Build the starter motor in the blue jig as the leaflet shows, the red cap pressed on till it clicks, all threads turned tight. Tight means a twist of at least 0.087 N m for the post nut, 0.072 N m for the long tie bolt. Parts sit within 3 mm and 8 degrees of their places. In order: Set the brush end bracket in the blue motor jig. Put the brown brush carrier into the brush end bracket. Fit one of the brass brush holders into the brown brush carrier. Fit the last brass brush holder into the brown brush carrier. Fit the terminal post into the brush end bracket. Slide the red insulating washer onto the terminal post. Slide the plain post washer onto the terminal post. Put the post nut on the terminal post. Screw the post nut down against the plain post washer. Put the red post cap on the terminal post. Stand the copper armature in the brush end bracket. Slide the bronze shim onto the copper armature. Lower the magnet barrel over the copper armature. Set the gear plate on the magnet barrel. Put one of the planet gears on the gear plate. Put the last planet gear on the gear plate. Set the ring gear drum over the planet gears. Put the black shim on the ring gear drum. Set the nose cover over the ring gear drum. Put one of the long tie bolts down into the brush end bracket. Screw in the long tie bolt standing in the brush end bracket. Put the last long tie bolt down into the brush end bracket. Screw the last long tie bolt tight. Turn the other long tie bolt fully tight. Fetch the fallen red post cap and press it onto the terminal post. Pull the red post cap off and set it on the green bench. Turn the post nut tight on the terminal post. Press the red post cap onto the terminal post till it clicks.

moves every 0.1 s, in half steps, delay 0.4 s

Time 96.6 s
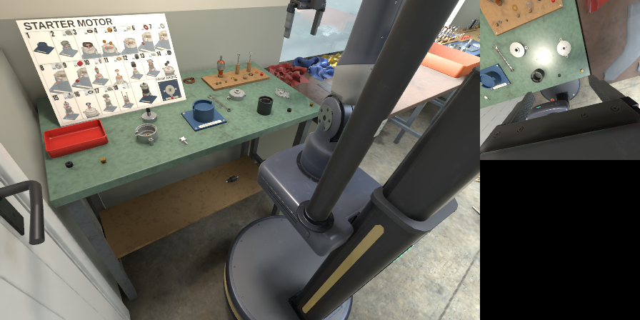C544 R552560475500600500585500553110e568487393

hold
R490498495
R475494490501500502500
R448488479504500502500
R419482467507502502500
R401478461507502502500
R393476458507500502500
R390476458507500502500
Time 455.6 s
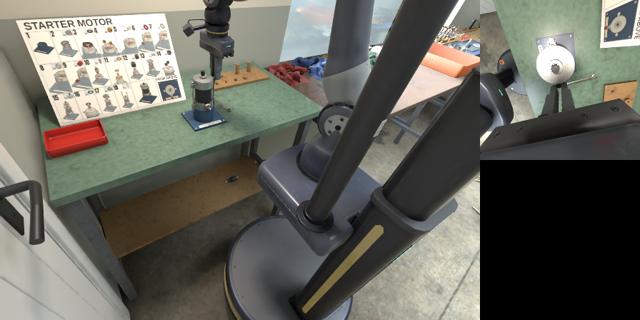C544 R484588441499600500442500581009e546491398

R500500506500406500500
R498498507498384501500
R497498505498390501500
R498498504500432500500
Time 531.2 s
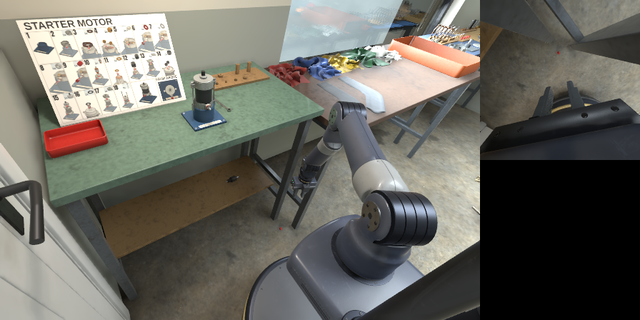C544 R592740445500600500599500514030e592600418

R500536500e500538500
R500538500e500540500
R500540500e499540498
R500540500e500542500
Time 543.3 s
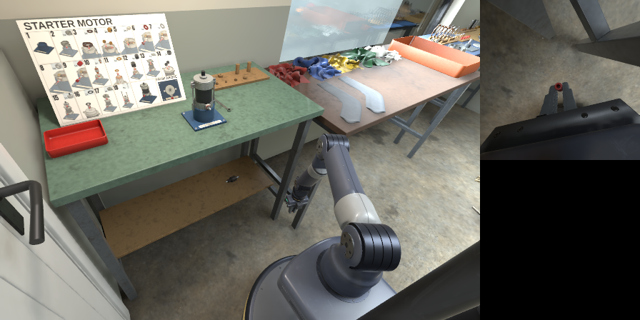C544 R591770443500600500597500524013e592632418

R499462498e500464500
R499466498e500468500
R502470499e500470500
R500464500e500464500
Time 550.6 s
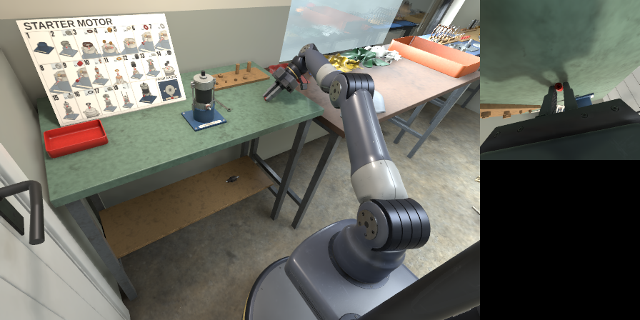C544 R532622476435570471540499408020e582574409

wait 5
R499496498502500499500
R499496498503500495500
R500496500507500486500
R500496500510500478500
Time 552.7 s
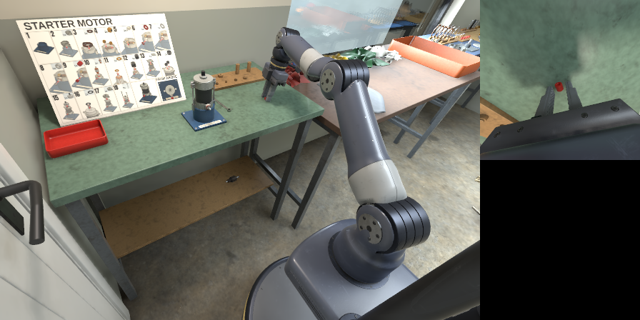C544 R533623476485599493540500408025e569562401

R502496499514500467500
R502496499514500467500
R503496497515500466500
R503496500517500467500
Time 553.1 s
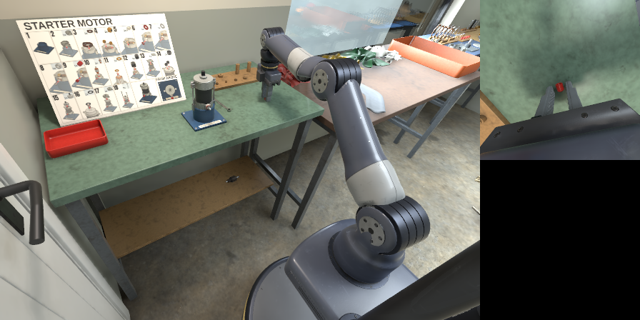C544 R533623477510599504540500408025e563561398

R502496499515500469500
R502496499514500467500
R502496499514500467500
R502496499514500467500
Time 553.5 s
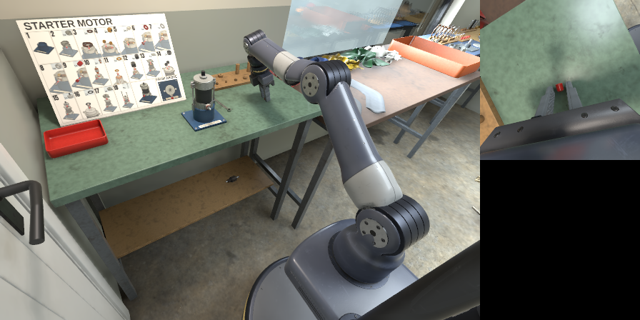C544 R533622477534593515540500408025e555562395

R502496499512500474500
R502498499508500482500
R502496499
R502498499500500497500
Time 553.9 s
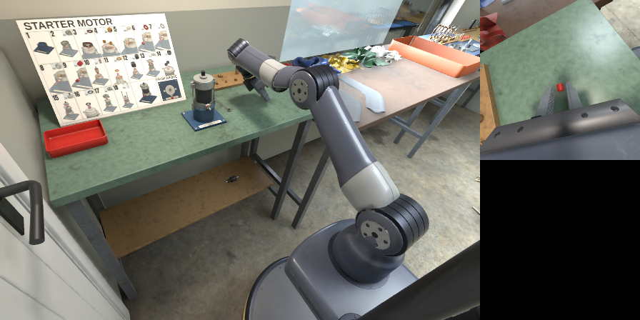C544 R533622477556580524540500408025e549565393

hold
hold
hold
hold
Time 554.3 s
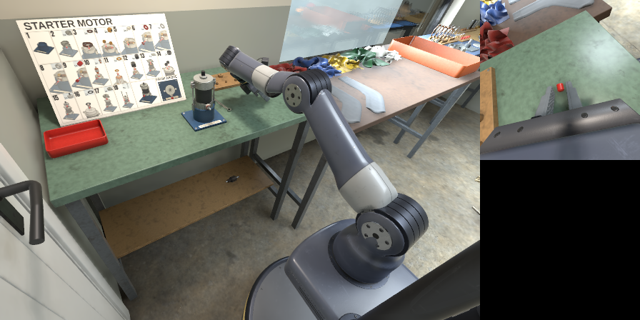C544 R533621477564571528540500408025e545568392

hold
R504500499
hold
hold
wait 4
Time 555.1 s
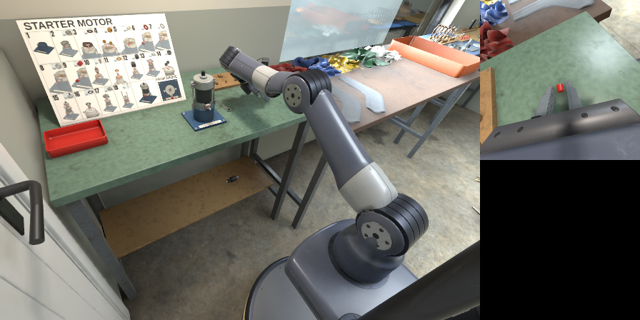C544 R534622477564571528540500408025e545568392

R502502499
R502504499
R502504499
R502504499
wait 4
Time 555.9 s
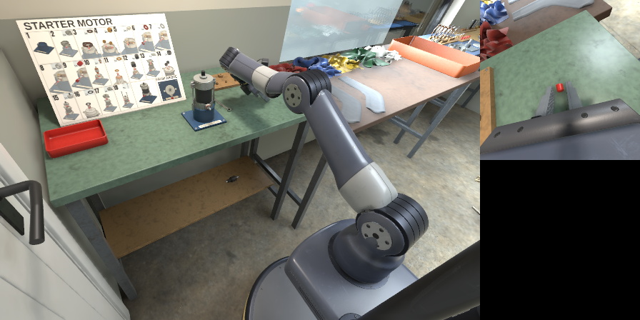C544 R534623477564571528540500408025e545568393

hold
R502502499
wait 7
R502500499
R502500499500500500483
hold
hold
hold
hold
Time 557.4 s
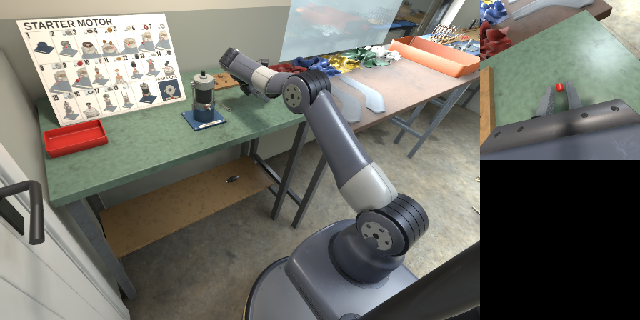C544 R534623477565571528540500408024e545569393

hold
R503496500500500503504
R503492500
R503488497496500511500
R502488499491500521500
R502490499489500528500
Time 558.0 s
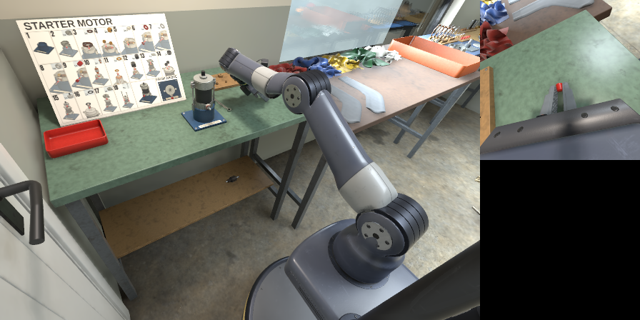C544 R534623477565571528540500408013e545569393

R502494499486500530500
R502494499485500534500
R502496499485500534500
R502498499486500536500
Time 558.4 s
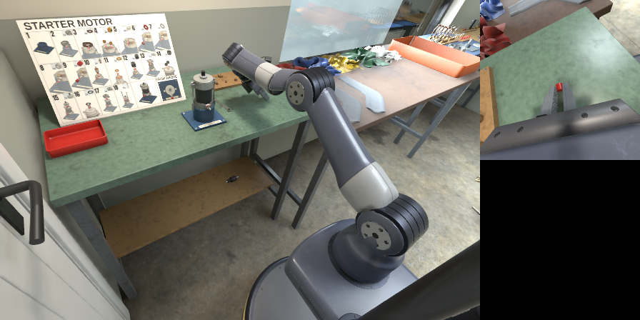C544 R534621477559577525540500408013e547566393

R503498500486500536500
R502498499485500534500
R502500499485500534500
R502500499485500534500
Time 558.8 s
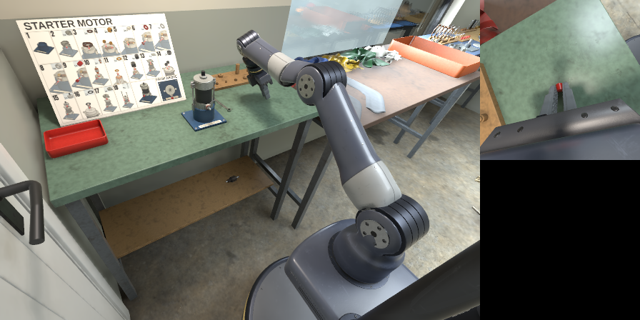C544 R534620477539591516540499408013e554562394

R502498499485500534500
R502498499485500534500
R502498499486500536500
R502500499486500536500
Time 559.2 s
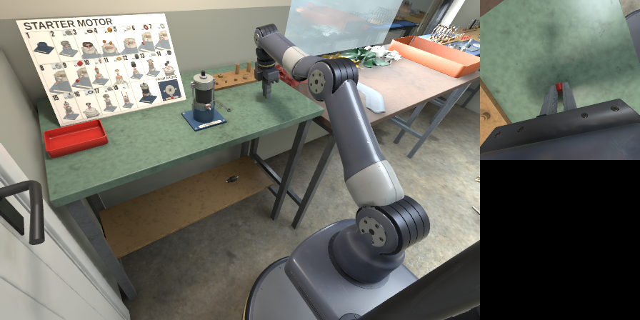C544 R534620477514599505540500408013e561561396

R502500499485500534500
R502500499486500533500
R502498499486500533500
R502498499485500534500
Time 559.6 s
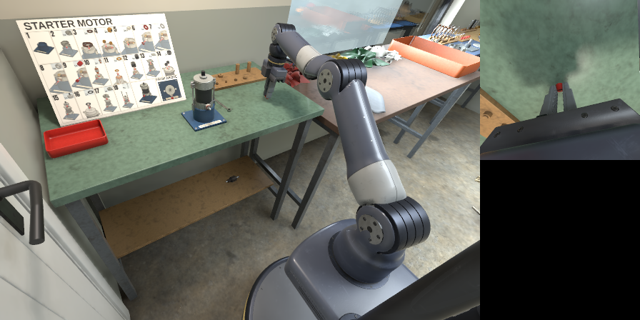C544 R534620477488599494540500408013e568562400

R502500499485500534500
R502500499486500533500
R500498497486500533500
R500498497489500528500
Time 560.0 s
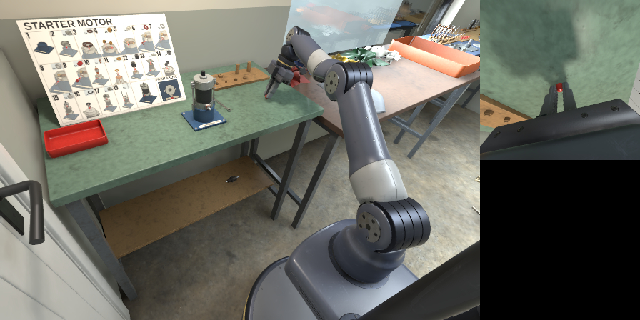C544 R534620477463592484540500408013e575565404

R503498497491500521500
hold
R502500499498500504500
hold
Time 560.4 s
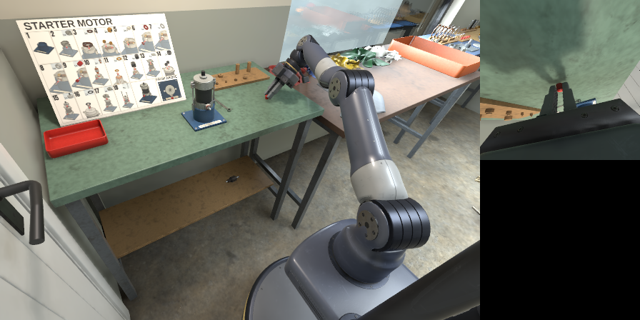C544 R534620477442577474540500408013e580572408

hold
hold
hold
R499498498
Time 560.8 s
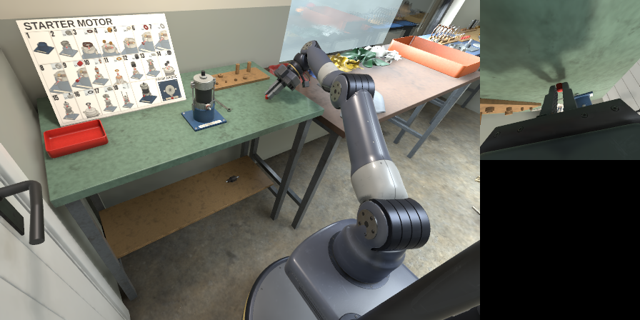C544 R534620477435570471540500408013e583574410

R497498497
R497498497
hold
hold
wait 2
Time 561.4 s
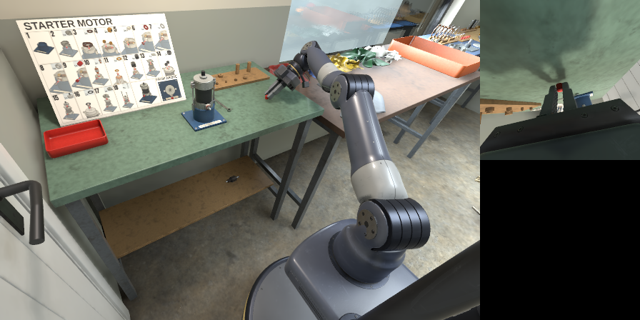C544 R534620477435570471540500408013e583574410

hold
R500502497
R499506498
R500508500502498499500
R502510499
R500506497500500500500
R500502497
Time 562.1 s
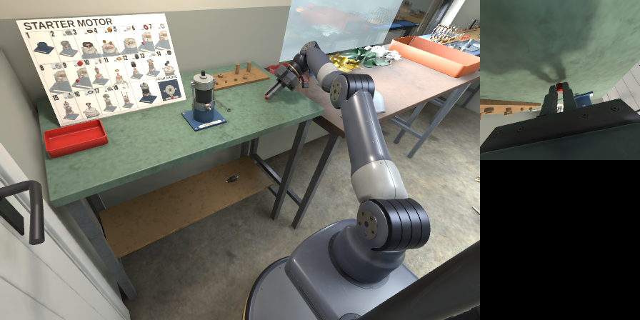C544 R534621477435570471540500408013e582574410

hold
hold
hold
R500500497
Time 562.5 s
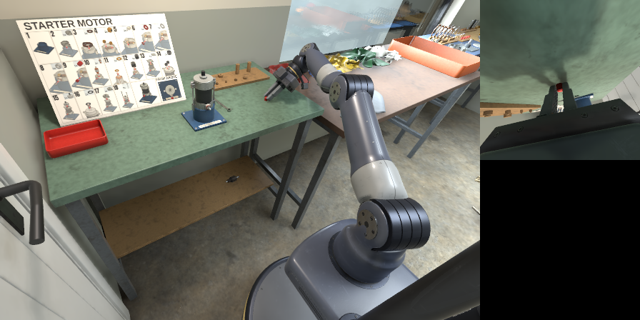C544 R533622477435570471541500409013e582575410

R500498497499500498510
hold
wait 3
R502496499502500499500
R502492499503500495500
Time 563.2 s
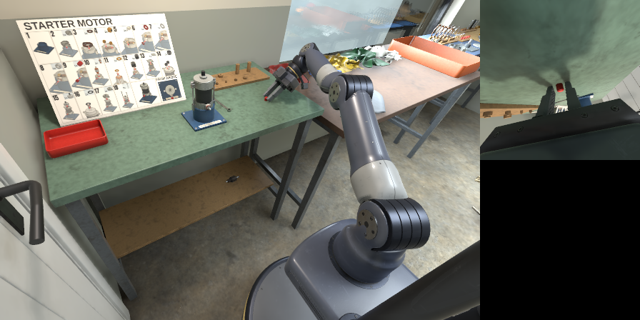C544 R533622477435570471541499409023e582575410

R499492498507500486500
R499494498512500477500
R500496497514500470500
R502496499515500466500
R502498499516500463500
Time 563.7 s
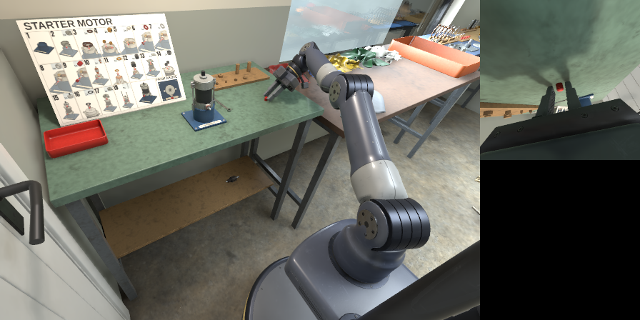C544 R534622477437572471541499409023e582574410

R502498499516500463500
R499498498515500466500
R499500498515500466500
R502500499517500464500
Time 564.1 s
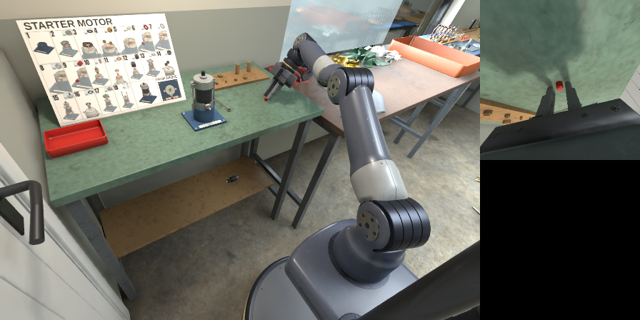C544 R533621477453586479541500409023e577568406

R502500499515500466500
R500500497511500472500
R500498497507500481500
R502498499505500490500
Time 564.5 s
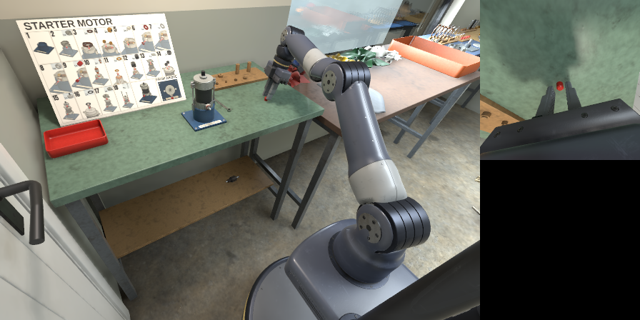C544 R533621477478597490541499409023e570563402

hold
hold
hold
hold
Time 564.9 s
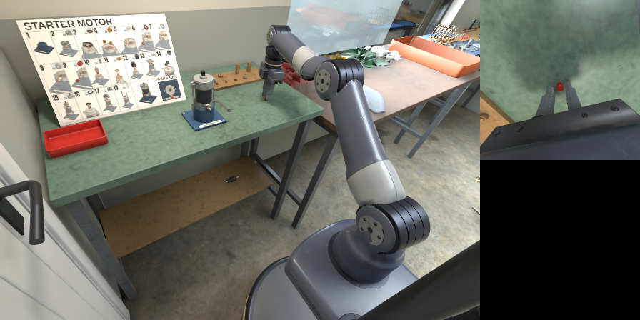C544 R533621477499600498541499409023e565562399

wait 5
R503498500
hold
hold
hold
hold
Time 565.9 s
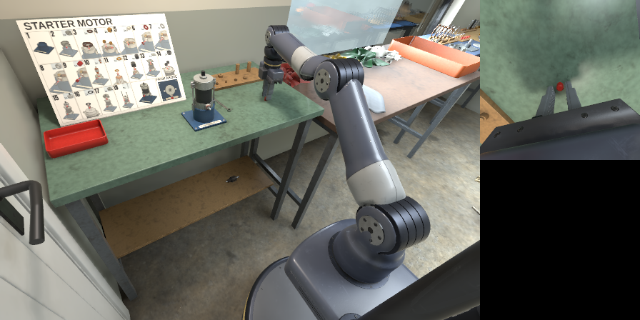C544 R533621477500600499541499409023e564561398

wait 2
R500504497
R500508497
R500508497
R502506499
R502504499
hold
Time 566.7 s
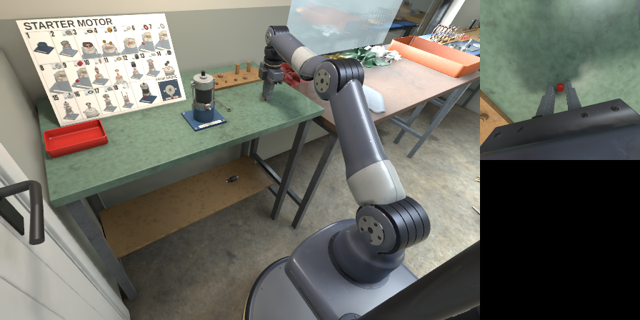C544 R533622477500600499541499409023e565561398

hold
R502498499501500502485
hold
hold
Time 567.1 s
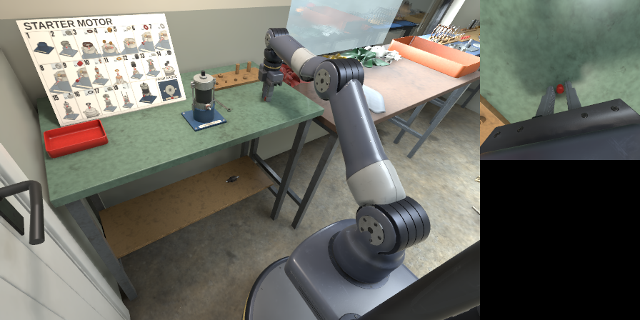C544 R533624477500600499541499409023e564561398

hold
hold
hold
R500492497500500500504
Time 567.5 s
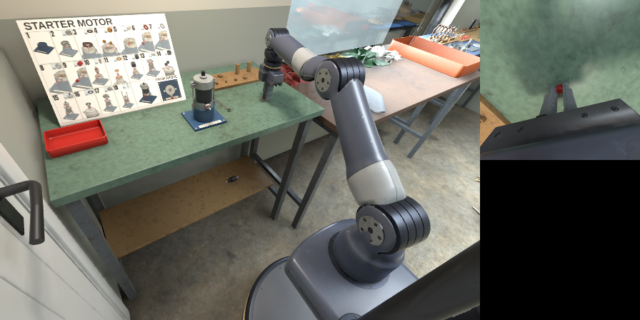C544 R533624477499600500541500409013e565561398

R500484494500500497500
R497474481500494494500
R493468464498484489500
R492470438499468474500
R498478420500454463500
R515480419502440451500
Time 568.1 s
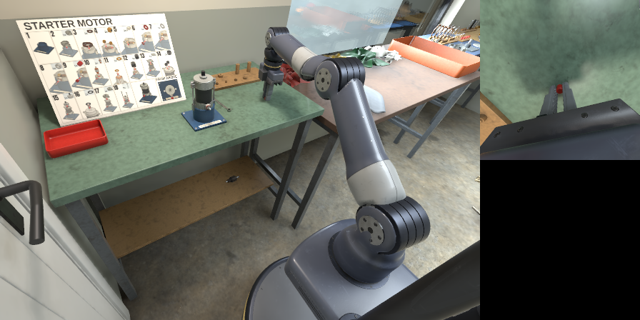C544 R533622476500600500541500409013e565560398

R528480431505430441500
R535476452503426436500
R535472467501426436500
R530468480498426433500
